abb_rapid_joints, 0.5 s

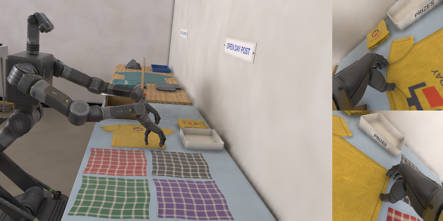R joints 65 16 -54 53 35 -60 30, 697 -163 27, 0 0 -100, 100 1 0, 60, tips 15 9 124, 21 84 125, 4 84 125, -12 85 122, -27 87 109. L joints 66 18 -59 55 33 -62 41, 694 171 27, 0 0 -100, -99 -12 0, 60, tips 15 -9 125, 21 -84 126, 4 -85 125, -12 -85 122, -27 -87 109. Torso joints 279. Base. Camera 564 -1727 674, 11 95 -28, 99 -9 10
T_ROB_R: MoveAbsJ [64.9,16.4,-53.8,52.9,34.6,-60.2,30.1], vmax, fine, tool0;
T_ROB_R: g_MoveTo 59.8;
T_ROB_R: Set_thumb [14.5,9.3,124.2];
T_ROB_R: Set_index [21.0,84.2,125.4];
T_ROB_R: Set_middle [4.1,84.0,125.3];
T_ROB_R: Set_ring [-12.4,84.9,121.7];
T_ROB_R: Set_little [-27.5,87.2,109.0];
T_ROB_L: MoveAbsJ [66.2,17.8,-58.9,54.6,33.1,-62.3,41.4], vmax, fine, tool0;
T_ROB_L: g_MoveTo 60.2;
T_ROB_L: Set_thumb [14.5,-9.2,124.8];
T_ROB_L: Set_index [21.0,-84.0,125.7];
T_ROB_L: Set_middle [4.1,-84.8,125.3];
T_ROB_L: Set_ring [-12.4,-84.7,121.6];
T_ROB_L: Set_little [-27.4,-86.6,109.0];
Set_torso [279.1];
Set_base [0.0,0.0,0.0];

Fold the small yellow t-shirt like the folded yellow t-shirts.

T_ROB_R: MoveAbsJ [63.6,16.2,-54.0,52.3,33.4,-57.8,30.7], vmax, fine, tool0;
T_ROB_R: Set_thumb [14.7,9.0,124.3];
T_ROB_R: Set_index [20.9,83.9,125.7];
T_ROB_R: Set_middle [4.0,83.9,125.3];
T_ROB_R: Set_ring [-12.5,84.7,121.7];
T_ROB_L: MoveAbsJ [65.1,17.3,-59.1,53.5,31.9,-60.0,41.9], vmax, fine, tool0;
T_ROB_L: g_MoveTo 60.3;
T_ROB_L: Set_thumb [14.7,-8.9,124.8];
T_ROB_L: Set_index [20.9,-84.2,125.7];
T_ROB_L: Set_middle [4.0,-84.6,125.3];
T_ROB_L: Set_ring [-12.5,-84.5,121.6];
Set_base [0.0,-0.2,0.0];
